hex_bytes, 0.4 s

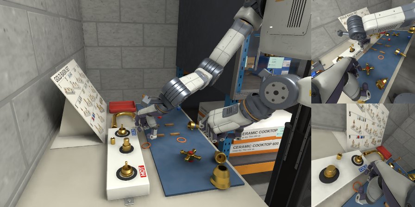R -34 368 649, -11 99 -5, -66 -3 75, 24, tips 17 20 107, 17 74 108, 7 43 74, -10 40 66, -21 39 60. L 191 289 507, 12 93 35, 95 0 -31, 24, tips 17 -20 107, 17 -74 108, 7 -43 74, -10 -40 66, -22 -39 60. Base. Camera 416, 1 35 94, 100 -2 0

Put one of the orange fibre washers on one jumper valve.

7C67CF8D07E07E7B44C08800800800800800800800800800800800800800800800800800800800800800C08800800800800800800800800800800800800800800800800800800
